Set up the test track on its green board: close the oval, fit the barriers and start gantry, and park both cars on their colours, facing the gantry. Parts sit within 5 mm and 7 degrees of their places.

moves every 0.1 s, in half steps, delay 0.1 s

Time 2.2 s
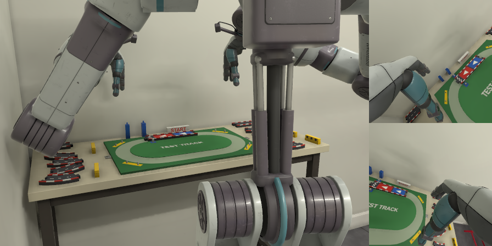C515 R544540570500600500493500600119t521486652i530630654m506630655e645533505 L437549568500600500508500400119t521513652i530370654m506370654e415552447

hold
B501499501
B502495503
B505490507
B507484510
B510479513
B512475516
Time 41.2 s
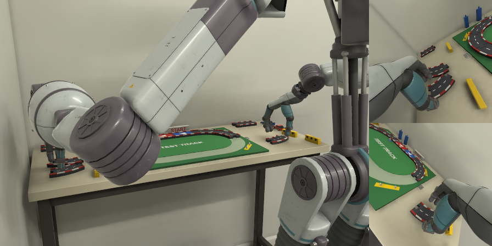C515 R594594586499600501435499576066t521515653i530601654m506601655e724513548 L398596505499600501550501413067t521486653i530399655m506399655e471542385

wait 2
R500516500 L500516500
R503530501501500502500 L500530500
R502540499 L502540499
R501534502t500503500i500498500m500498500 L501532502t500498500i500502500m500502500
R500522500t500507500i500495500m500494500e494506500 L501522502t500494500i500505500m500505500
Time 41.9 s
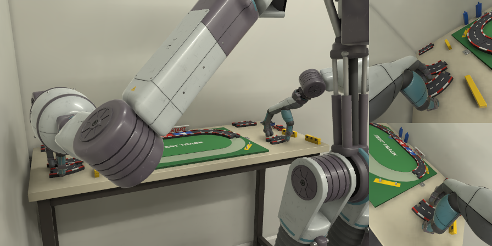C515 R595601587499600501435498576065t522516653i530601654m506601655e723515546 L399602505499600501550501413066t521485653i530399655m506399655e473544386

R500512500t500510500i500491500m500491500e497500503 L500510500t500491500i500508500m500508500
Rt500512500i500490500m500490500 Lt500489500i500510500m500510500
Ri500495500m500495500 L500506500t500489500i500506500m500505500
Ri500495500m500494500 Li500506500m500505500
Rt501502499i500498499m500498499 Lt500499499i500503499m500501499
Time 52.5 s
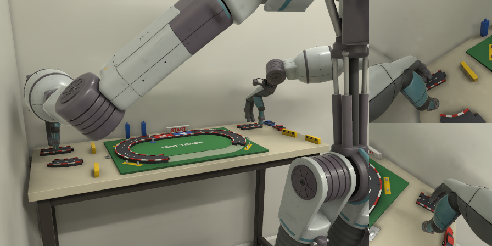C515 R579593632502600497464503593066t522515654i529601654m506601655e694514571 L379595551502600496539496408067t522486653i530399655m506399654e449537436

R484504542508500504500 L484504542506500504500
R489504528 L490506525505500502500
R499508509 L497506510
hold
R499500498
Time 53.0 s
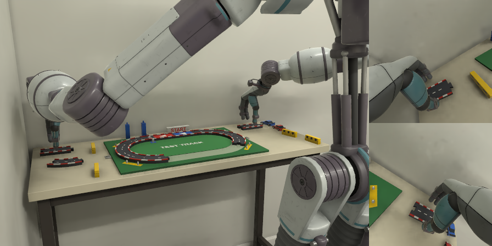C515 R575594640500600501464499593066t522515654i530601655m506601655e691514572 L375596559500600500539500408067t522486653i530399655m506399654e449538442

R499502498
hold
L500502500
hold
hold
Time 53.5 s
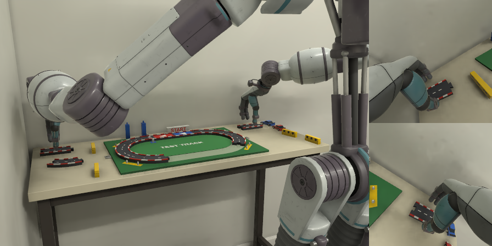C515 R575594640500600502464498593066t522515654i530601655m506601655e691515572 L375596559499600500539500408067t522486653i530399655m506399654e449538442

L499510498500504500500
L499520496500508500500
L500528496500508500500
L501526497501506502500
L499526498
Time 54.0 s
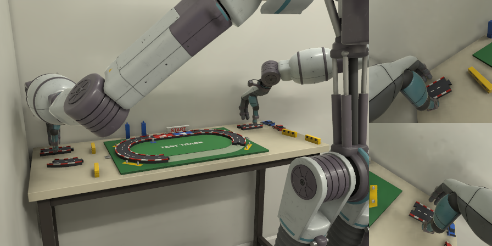C515 R575594640500600502464498593066t522515654i530601655m506601655e691515572 L375601558499600500534501406067t522486653i530399655m506399654e450539442

L499522498t500498500i500502500m500502500
L500514500t500494500i500505500m500505500
L500508500t500491500i500508500m500508500
Lt500488500i500510500m500510500
Lt500489500i500506500m500505500
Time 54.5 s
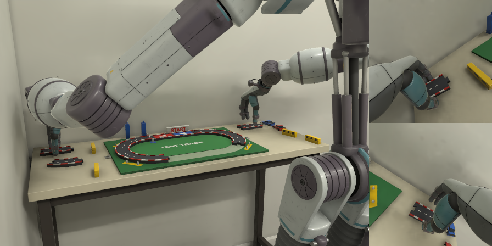C515 R576594640500600502464498593066t522515654i530601655m506601655e691515572 L375603557499600500534501406053t522480653i530407655m506407654e450539443

Lt500491500i500506500m500505500
Lt500499500i500503500m500501500
Lt500495499i500506499m500502499
L500504500t500490498i500508498m500503499
L502488499t501488498
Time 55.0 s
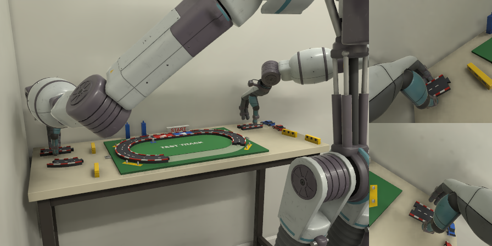C515 R576594640500600502464498593066t522515654i530601655m506601655e691515572 L375603558499600500534500406048t521479653i530411655m506410654e450539443

L508468499t501486498i500508498m500505499
L534450494
L567448486503500501500
L597464479504500500500t501488498
L609480478504498500500
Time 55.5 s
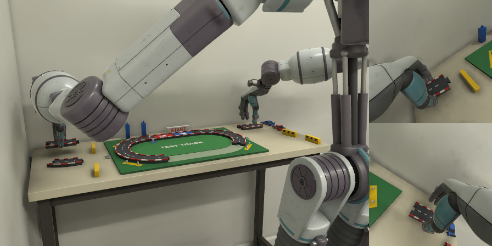C515 R575594640500600502464498593066t522515654i530601655m506601655e691515572 L387593555498600502534503406047t521478653i530411654m506410654e451540431

L616490478504498500500e537530428
L616494478504498500500e542532435
L618496477504500499500e546532440
L616494478504500500500e545528445
L616492478e548528450
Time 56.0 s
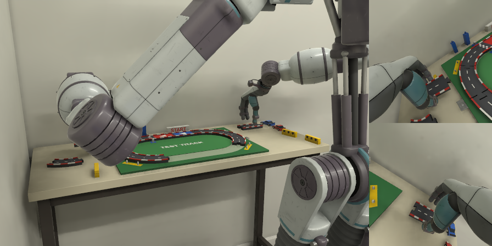C515 R575594640500600502464498593066t522515654i530601655m506601655e691515572 L416591550496600507535507407047t521478653i530411654m506410654e462548414

L617496476503498501500
L616494478504498500500
L616494478
L614494479504500499500
L616494478504500500500
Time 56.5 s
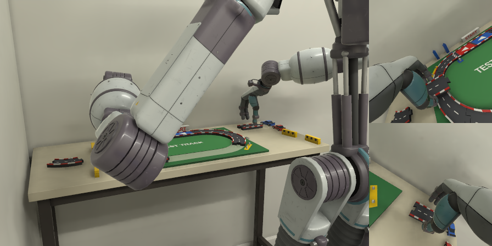C515 R575594640500600502464498593066t522515654i530601655m506601655e691515572 L446589544495599510536511407047t521478653i530411654m506410654e476555403

L616494478
L616494478503500501500
L616494478504498500500
L616496478504498500500
L614498479503500501500
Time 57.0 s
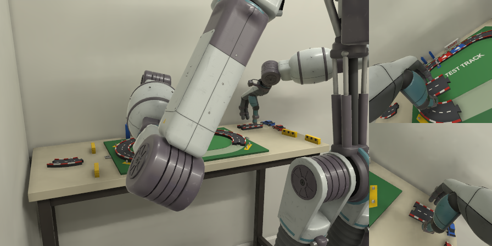C515 R575594640500600502464498593066t522515654i530601655m506601655e691515572 L475587539494599514537516408047t521478653i530411654m506410654e495563395

L609504478503500501500
L594518482503500501500
L574530485
L542538493502500499500
L516536498
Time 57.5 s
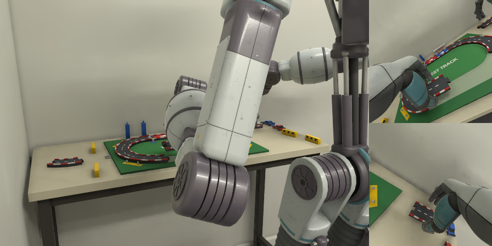C515 R576594640500600502464498593066t522515654i530601655m506601655e691515572 L496592534493598516537518409047t521478653i530411654m506410654e512567389

L502526499
hold
hold
hold
hold
hold
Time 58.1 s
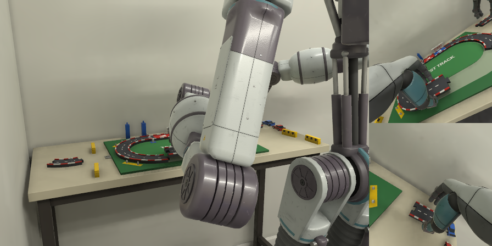C515 R575594640500600502464498593066t522515654i530601655m506601655e691515572 L497595534493598517537518409047t521478653i530411654m506410654e514567388

L500500500
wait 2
L502506499499498503500
L503514497
L505516496
L501514497t502487499i499508499
L496508501498500501500
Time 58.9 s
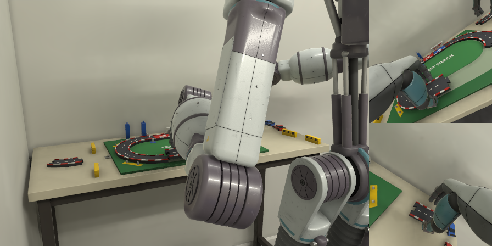C515 R575594640500600502464498593066t522515654i530601655m506601655e691515572 L497597534492598516538518409047t521478653i530411654m506410654e516567388

L495504504
L494500507
L496502506497502499500
L496502506493502498500
L496504506490500497500
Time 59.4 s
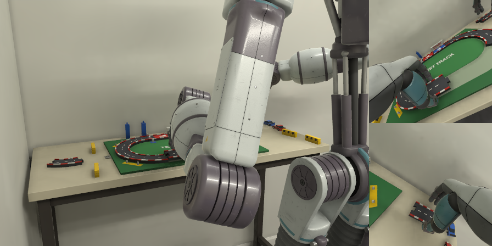C515 R575594640500600502464498593066t522515654i530601655m506601655e691515572 L496598535492599514537516408047t522478653i529411655m506410654e513567390

L498504505490498495500
L500504504490498495500
L501504502490500495500
L500506500489500493500
L499506498493500494500t500487498
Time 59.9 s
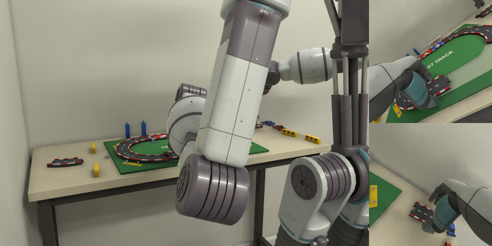C515 R575594640500600502464498593066t522515654i530601655m506601655e691515572 L496600535495600505538507408047t522478653i529411655m506410654e510569396

L499504498498500494500
L499502498
L499502498499500498500
hold
hold
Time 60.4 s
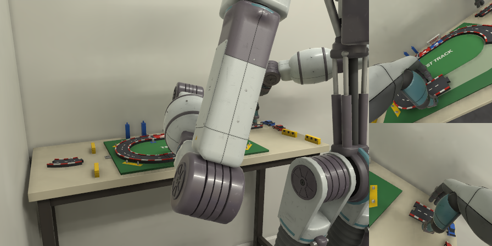C515 R575594640500600502464498593066t522515654i530601655m506601655e691515572 L496600535499600503538503408047t522478653i529410655m506410654e509569397

hold
R500510500500498500500 Lt500494499i500505499m500502499
R502520499503496501500 L500500500t500499500i500500501m500501500
R502528499 Lt500501500i500499500m500499500
R503526501500498500500 Li500499500
R499522503500498500500 Li500498500m500499500
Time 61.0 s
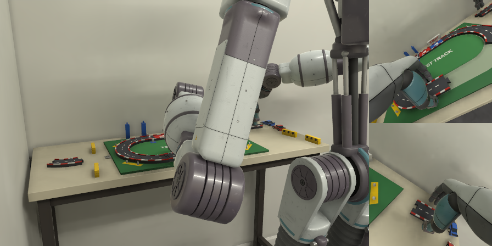C515 R576598640499600503462497592066t522515654i530601655m506601655e691517571 L496600535499600503538503408050t522480653i529410655m506409654e509569397

R500520500t500501500i500498500m500498500 L498498501t500501500i500498500m500498500
R499514498t500505500i500495500m500495500 L498484501t500505500i500494500m500495500
Rt500508500i500492500m500492500 L496466500t500501500i500495500m500498500
R500506500t500511500i500490500m500490500 L476452498500502500500t500502500i500495500m500496500
Rt500511500i500495500m500495500 L447448496500504500500t500504500i500494500m500494500
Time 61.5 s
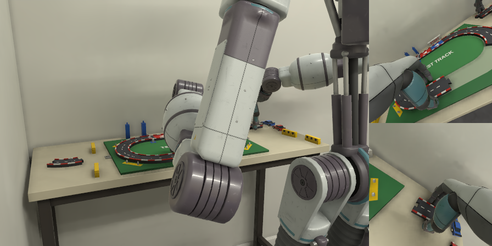C515 R576601640499600502461498592055t521519654i530594655m506594655e690518571 L495596535499600503538503408058t522483653i529404655m506405654e507568398

Rt500510500i500495500m500495500 L419460494t499504500m500494500
Rt500501499i500499500m500499500 L401478492497504499500t499502500
Rt501505498i500496499m500497499 L392490491497506499500
R500502500t501510498i500493499m500496499 L390494492500506500500
R499486498t501512499 L390496490500506500500
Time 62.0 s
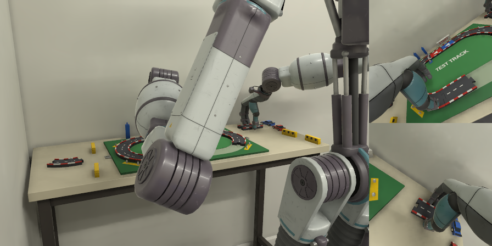C515 R576601640500600502461498592049t521520653i530589654m506590654e690518571 L473589533499600502534502406067t521486653i529399655m506399655e489560396

R495466493t501513499i499493499m500495499e507484506 L391496489500506500500
R483450472503500501500i499492499e507484506 L391494489500506500500
R468450444503500501500e503494501 L391496489500504500500
R454466417503500501500e494512496 L391498489500504500500
R446476407505502502500e483522496 L391496489501506502500
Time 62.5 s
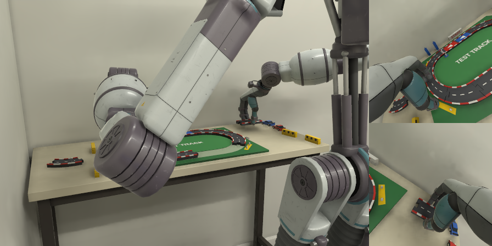C515 R571593632499600504461496592047t521522653i529589655m505590655e691516571 L445588530500600502530502405067t521486653i529399655m506399655e474550394

R443490400504502500500e474530495 L393498489501506502500
R443494398504500500500e468534495 L391498489500504500500
R443492400504500500500e464536494 L392496491500504500500
R443494400505500502500e459538494 L392496491498506501500
R443494398e453540494 L396502490498506501500
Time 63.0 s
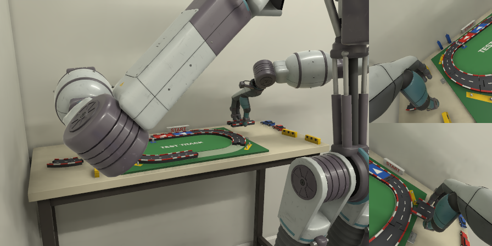C515 R557589607497600508462491592047t521522653i529589655m505590655e683525569 L417587528500600502525502403067t521486653i529399655m506399655e461540397

R443494398503500501500e448542492 L400508490501504502500
R443496398504500500500e443544489 L419524490501504502500
R443494400505500502500e438544487 L440534493
R443492400505500502500e433544487 L466538496
R445494399504500500500e428546484 L487534499500500500500
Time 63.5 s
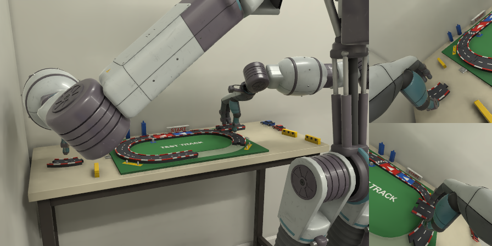C515 R542587582495599513463486592047t521522653i529589655m505590655e669536567 L396592526500600501521501402067t521486653i529399655m506399655e456537402

R443494400504500500500e421546483 L500522500
R443494400504500500500e419544477
R443498400505500502500e417544473
R445502405e420540468
R455518419503500501500e432538468
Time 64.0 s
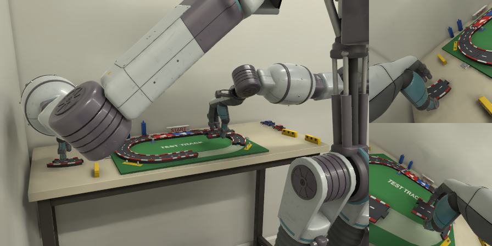C515 R527586557493598517463482591047t521522653i529589655m505590655e649547561 L396596526500600501521501402067t521486653i529399655m506399655e457538403

R464530439503500501500e450530470
R482540464e476522475
R493536486e494514483
R499522496e502506493
hold
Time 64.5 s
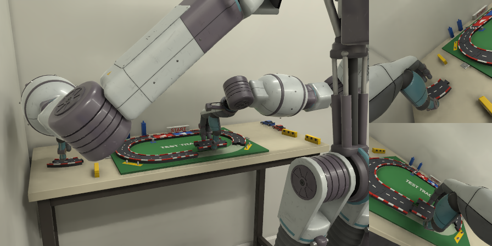C515 R521594545493598518463480591047t521522653i529589655m505590655e642553555 L396596526500600501521501402067t521486653i529399655m506399655e457538403

R501500502
hold
hold
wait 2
R499506496501500502500
R498512494
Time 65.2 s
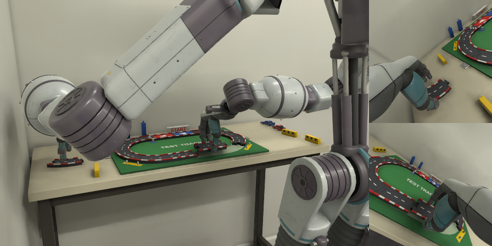C515 R521594546493598518463480591047t521522653i529589655m505590655e643553555 L396596526500600501521501402067t521486653i529399655m506399655e457538403

R499516496
R499512498
R498508501
R495504504
R494500507498500501500
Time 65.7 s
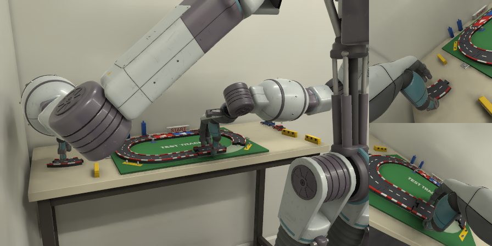C515 R521597545492598518463480591047t521522653i529589655m505590655e643554554 L396596526500600501521501402067t521486653i529399655m506399655e457538403

R494500507496500500500
R496502506493500498500
R498504505492500496500
R498504505490500495500
R498504505488500496500e496494508
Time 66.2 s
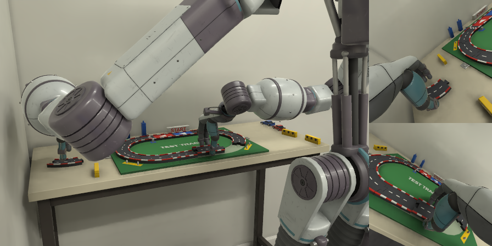C515 R520598546493599514463485592047t521521653i529589655m505590655e642553554 L396596526500600501521501402067t521486653i529399655m506399655e457538403

R499504503488500496500
R501506502490500495500
R501506497494500496500
R500506496497502497500
hold
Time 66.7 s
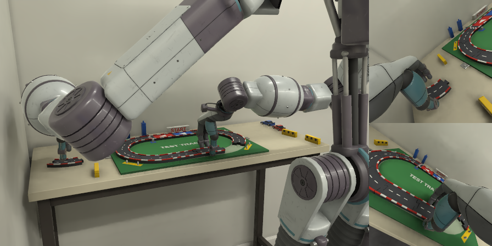C515 R520599546497600505463494593047t521522653i529589655m505589655e641553555 L396596526500600501521501402067t521486653i529399655m506399655e457538403

hold
hold
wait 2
Rt500506499i500496499m500498499 L498510501
R502502499t500499500i500499500m500499500 L496522500
Ri500501500m500501500 L497528499
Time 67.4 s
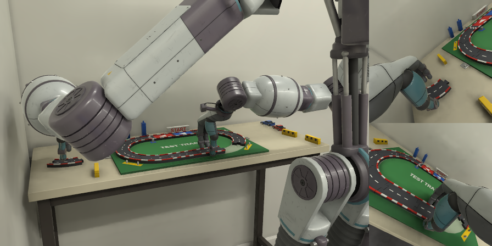C515 R520599546498600504463495593048t521522653i529590655m505590655e641553555 L396597526500600501521501402067t521486653i529399655m506399655e457539403

L498526501501500502500
Rt500499500i500501500m500501500 L501524502
R500498500i500501500m500501500 L500522500t500497500i500501500m500502500
R500482500t500494500i500505500m500505500 L500514500t500494500i500505500m500505500
R505462502502496499500t500491500i500510500m500509500 Lt500491500i500508500m500508500
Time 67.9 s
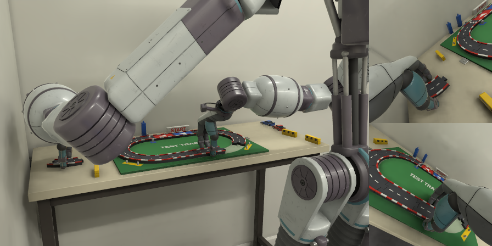C515 R520599546498600505463495593052t521519653i529592655m505592655e641553555 L395603526499600501521501402065t521485653i529399655m506400655e458540404

R528448517502484499500t500495500i500508500m500507500e535466536 L500506500t500488500i500510500m500510500
R552448536499470498500t501500500i500504500e578442554 L500506500500500500500t500488500i500506500m500505500
R578462554499456498500t500503500e621422561 Li500506500m500505500
R591478562499448496500t500504500i500499500m501497500e648410554 Lt500499499i500503499m500501499
R601492565499444496500t500507500i500495500m501494500e659400543 Lt500495499i500506499m500503499
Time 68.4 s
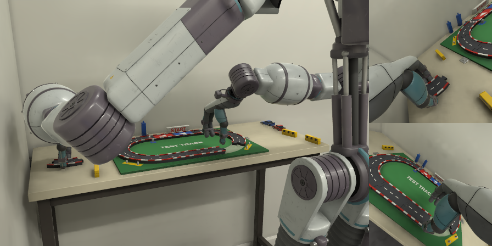C515 R531588553498600505443494582064t521515653i530600655m505600655e662538567 L395603526499600500521501402050t521479654i529409655m505409655e458540404

R599492565497444499500t500509500i500492500m500491500e655390532 L500504500t501490498i500508498m500504499
R601496565497444497500t500511500i500490500m500490500e647384522 L502488499t502488498
R599492565497444497500t500510500i500489500m500494500e633380512 L507470502t502486498i500508499m500505499
R600492567497444499500t500508500i500493500m500494500e617376505 L533452507503496501500
R599492565496444500500t500503500i500494500m500495500 L560450512503492501500
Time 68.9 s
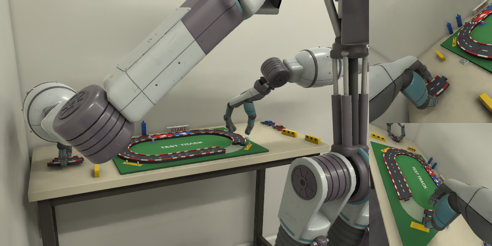C515 R556586569499600504411498545038t521529653i530587655m506588655e696510571 L396599526499600501522501402048t521478653i529410655m505410654e458539403

R595494560496448500500t500499500m500499500 L582464514503490501500
R586494558496452500500t500503499i500496499m500498499 L585480517503492501500e537528484
R577496552497458499500t500502500i500500499 L583494516502492499500
R568496549497460499500m500499500 L577496516502492499500
R566498546497462499500e515432507 L572496516502492499500
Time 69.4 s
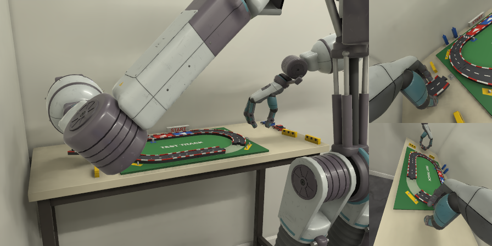C515 R579585583499600503400499504030t521532653i530582654m506583654e710486571 L416592530498600503529504404048t522478653i529410655m505410654e467545398

R566496546497464499500e515452501 L574496515502492499500
R569494547499464496500e523484487 L577496516502492499500
R569494547499460496500e525516476 L578494516503492501500
R577500552497456499500e521526477 L587496516504490500500
R587504557497450499500e512518487 L599496520504490500500
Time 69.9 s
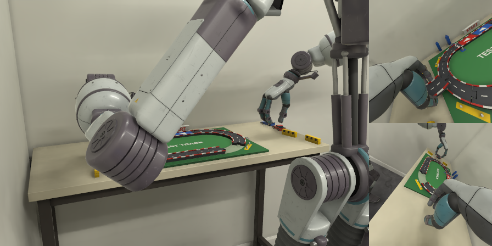C515 R596584594500600502404500471031t521532653i530583654m506584655e716483568 L436591534497600506536506407048t522478653i529410655m505410654e478554398

R585514556497452499500e501512497 L608498521502488499500
R569524549499460498500e489512506 L610492525504488499500
R546538532499474496500 L612494524504488499500
R525542514499486496500 L611496523504488500500
R508530505 L610494521504488500500
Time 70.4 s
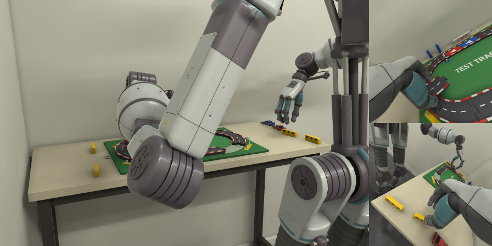C515 R613590605499600500419500441031t521532653i530583654m506584655e715487568 L463590540497600509546509412048t522478653i529410655m505410654e496567403

L610494521504488499500
R500504500 L611494523502490499500
L611494523502490499500
L611496523504488499500
L611494523504488499500e576522525
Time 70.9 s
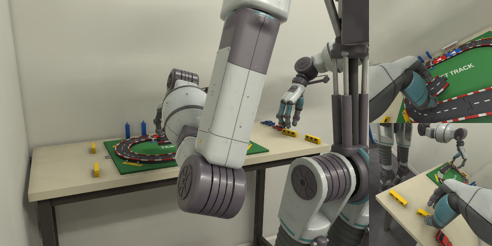C515 R613592605500600500420500441031t521532653i530583654m506584655e714488568 L491588545496599512554512417048t522478653i529410655m505410654e520576410

L611494523504488500500e543512523
L611492523504488500500e515508524
L611496523504488499500e505508530
L609494523504490499500e506508538
L609498523504490499500e505508543
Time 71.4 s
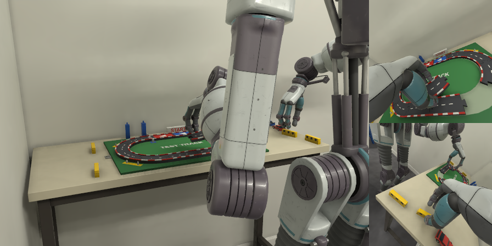C515 R613592605500600500420500441031t521532653i530583654m506584655e714487568 L520586551494599516563516424048t522478653i529410655m505410654e526579417

L609502523503490497500e501508549
L595514520503490497500e499506543
L577526516502492499500e486504537
L548538510e480500520
L523538504499498498500e484500504
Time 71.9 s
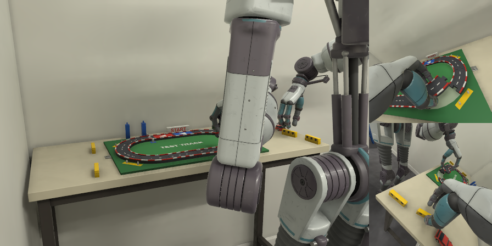C515 R613592605500600500420500441031t521532653i530583654m506584655e714488568 L544589556493598518569518430048t522478653i529410655m505410654e525580426

L504528500
hold
hold
hold
R500502500
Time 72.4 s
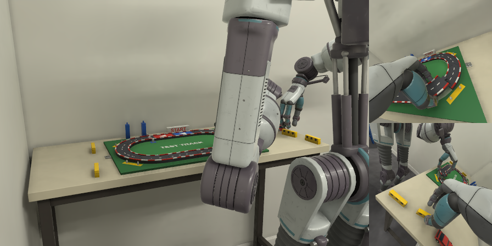C515 R613592605500600500420500441031t521532653i530583654m506584655e714487568 L545594556494598518570517430048t522478653i529410655m505410654e524580426

hold
hold
hold
L502502499502504499500
L504506499504506500500
L503508497504508500500
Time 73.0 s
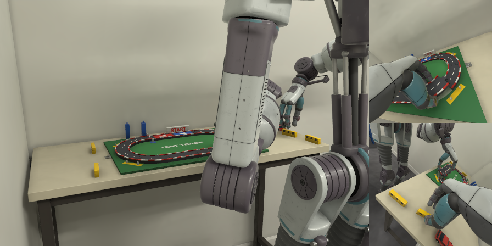C515 R613592605500600500420500441031t521532653i530583654m506584655e714488568 L545594556495598519569517429048t522478653i529410655m505410654e523579425

L503508497504508499500
L501506497502506499500
L502506499t500488499i500509498m501506499
L500508500
L499510498501500497500
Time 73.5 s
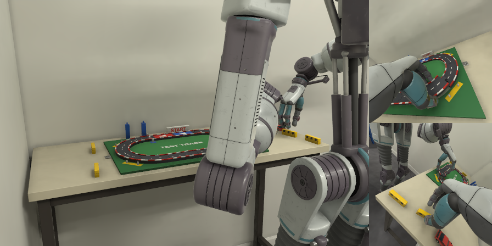C515 R613592605500600500420500441031t521532653i530583654m506584655e714488568 L546596556495598521565519427048t521479653i529411655m506410655e521579422

L496508500501502497500
L494502502
L493500505500504500500
L496500506497504497500
L495502504496504495500
